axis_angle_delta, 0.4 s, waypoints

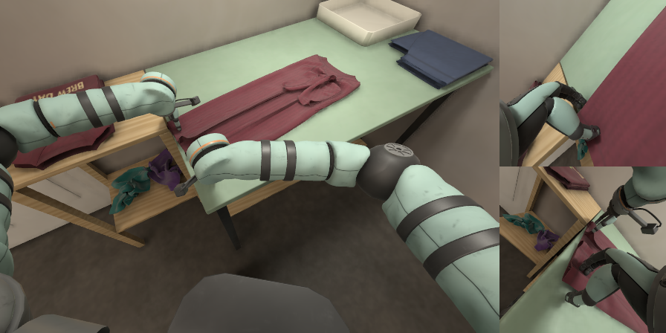R 434 180 16, 0 0 -100, 82 57 0, 45, tips 13 10 104, 18 68 105, 3 68 105. L 599 334 16, 0 0 -100, -78 -62 0, 46, tips 13 -10 104, 18 -68 105, 4 -68 105. Base. Camera 180 14 477, 52 11 -85, 15 -99 -3

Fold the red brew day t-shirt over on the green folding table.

right position: -0.1 0.0 -0.1; rotation: -0.15 0.99 -0.04 0.2; gripper: 3.5; thumb: 0.0 0.6 0.0; index: 0.0 -0.5 0.0; middle: 0.0 -0.4 0.0
left position: 0.0 0.0 0.0; gripper: 3.4; thumb: 0.0 -0.6 0.0; index: 0.0 0.5 0.0; middle: 0.0 0.5 0.0
base: 0.0 0.0 0.0
